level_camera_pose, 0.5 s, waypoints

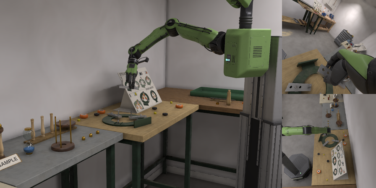R -51 323 1979, -7 100 -3, -13 -4 -99, 24, tips 14 25 125, 23 64 126, 6 64 125, -10 43 56. Base. Camera 537, 0 18 98, 100 -1 0
R487581745493600497487496401024t500500500i500500500m500500500r500500500 B500500500

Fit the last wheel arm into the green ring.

R475586757459591494453473416010t505537485i497480492m499485493
